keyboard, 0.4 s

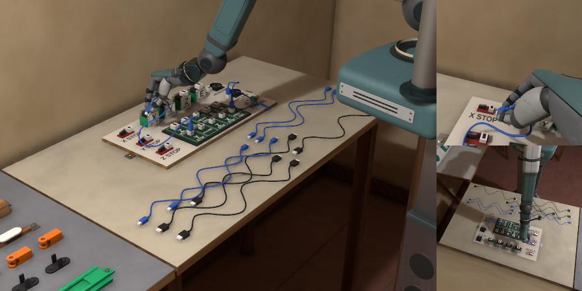R -190 761 1587, -47 87 -15, -58 -17 80, 2, tips 16 34 125, 16 57 126, 6 44 65. Base. Camera 867, 0 49 87, 100 1 0

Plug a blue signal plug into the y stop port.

> d3 f39 s14 i7 q7 l4 x2
